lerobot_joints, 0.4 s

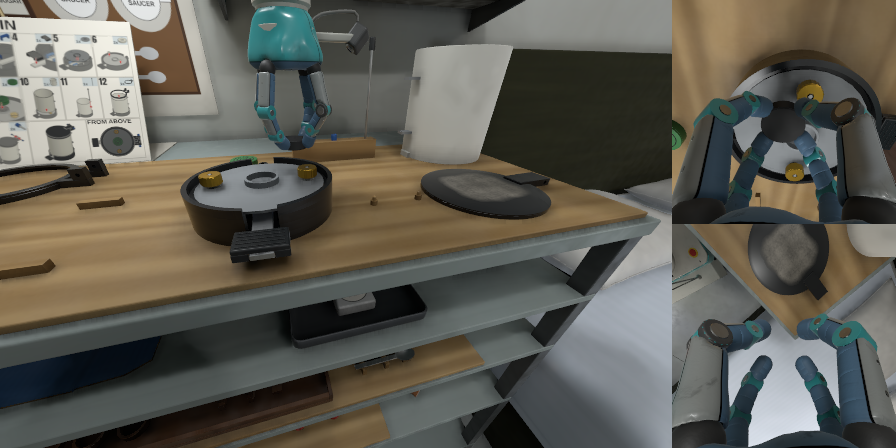R joints 127 78 -98 111 115 -84 124, 429 -266 282, 21 1 -98, 34 -94 6, 33, tips 0 -23 123, 23 0 123, 0 23 123, -24 0 123. L joints 110 31 -102 79 -63 71 -54, 498 56 96, 0 0 -100, -44 -90 0, 29, tips 0 20 123, 21 0 123, 0 -22 123, -21 0 123. Torso joints 410. Base. Head 0 32. Camera 167 0 164, 85 0 -52, 0 -100 0
{"right_j1.pos": 127.3, "right_j2.pos": 77.6, "right_j3.pos": -98.0, "right_j4.pos": 110.5, "right_j5.pos": 115.4, "right_j6.pos": -83.7, "right_j7.pos": 124.2, "right_grip.pos": 26, "right_thumb_x.pos": 0.0, "right_thumb_y.pos": -23.3, "right_thumb_z.pos": 123.0, "right_index_x.pos": 23.0, "right_index_y.pos": 0.0, "right_index_z.pos": 123.1, "right_middle_x.pos": 0.0, "right_middle_y.pos": 23.5, "right_middle_z.pos": 122.8, "right_ring_x.pos": -23.8, "right_ring_y.pos": 0.0, "right_ring_z.pos": 123.5, "left_j1.pos": 110.1, "left_j2.pos": 30.9, "left_j3.pos": -101.8, "left_j4.pos": 79.2, "left_j5.pos": -63.3, "left_j6.pos": 70.8, "left_j7.pos": -54.3, "left_grip.pos": 23, "left_thumb_x.pos": 0.0, "left_thumb_y.pos": 20.3, "left_thumb_z.pos": 123.2, "left_index_x.pos": 21.3, "left_index_y.pos": 0.0, "left_index_z.pos": 123.0, "left_middle_x.pos": 0.0, "left_middle_y.pos": -22.2, "left_middle_z.pos": 122.8, "left_ring_x.pos": -21.4, "left_ring_y.pos": 0.0, "left_ring_z.pos": 122.7, "t1.pos": 409.7, "forward.pos": 0.0, "left.pos": 0.0, "turn_left.pos": 0.0, "pan.pos": 0.0, "tilt.pos": 31.5}

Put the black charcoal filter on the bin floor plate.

{"right_j1.pos": 127.3, "right_j2.pos": 77.6, "right_j3.pos": -98.0, "right_j4.pos": 110.6, "right_j5.pos": 115.3, "right_j6.pos": -83.7, "right_j7.pos": 124.2, "right_grip.pos": 26, "right_thumb_x.pos": 0.0, "right_thumb_y.pos": -22.7, "right_thumb_z.pos": 122.6, "right_index_x.pos": 23.1, "right_index_y.pos": 0.0, "right_index_z.pos": 122.7, "right_middle_x.pos": 0.0, "right_middle_y.pos": 22.8, "right_middle_z.pos": 122.8, "right_ring_x.pos": -23.7, "right_ring_y.pos": 0.0, "right_ring_z.pos": 123.5, "left_j1.pos": 109.9, "left_j2.pos": 39.8, "left_j3.pos": -103.1, "left_j4.pos": 94.1, "left_j5.pos": -67.0, "left_j6.pos": 66.9, "left_j7.pos": -53.5, "left_grip.pos": 12, "left_thumb_x.pos": 0.0, "left_thumb_y.pos": 11.0, "left_thumb_z.pos": 119.1, "left_index_x.pos": 7.5, "left_index_y.pos": 0.0, "left_index_z.pos": 116.9, "left_middle_x.pos": 0.0, "left_middle_y.pos": -7.9, "left_middle_z.pos": 116.7, "left_ring_x.pos": -8.3, "left_ring_y.pos": 0.0, "left_ring_z.pos": 117.1, "t1.pos": 409.7, "forward.pos": 0.0, "left.pos": 0.0, "turn_left.pos": 0.0, "pan.pos": 0.0, "tilt.pos": 31.5}
